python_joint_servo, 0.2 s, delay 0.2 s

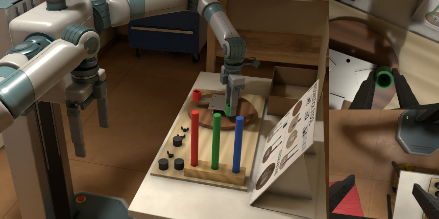R joints 99 81 -67 140 -63 109 -115, 331 -389 330, 0 0 -100, 2 100 0, 128. L joints 94 44 -111 102 89 -72 -92, 601 262 84, 0 0 -100, 49 -87 0, 37. Torso joints 663. Base. Camera 776 -1236 944, -25 83 -50, 96 27 -2
right.servo_j([1.736, 1.419, -1.166, 2.447, -1.104, 1.895, -2.006])
right.gripper.move(0.128)
left.servo_j([1.644, 0.768, -1.935, 1.789, 1.548, -1.253, -1.611])
left.gripper.move(0.037)
torso.move(0.663)
base.move(0.000, 0.000, 0.000)

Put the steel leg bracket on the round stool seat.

right.servo_j([1.736, 1.420, -1.166, 2.447, -1.104, 1.895, -2.006])
left.servo_j([1.638, 0.753, -1.951, 1.802, 1.499, -1.256, -1.600])
left.gripper.move(0.027)
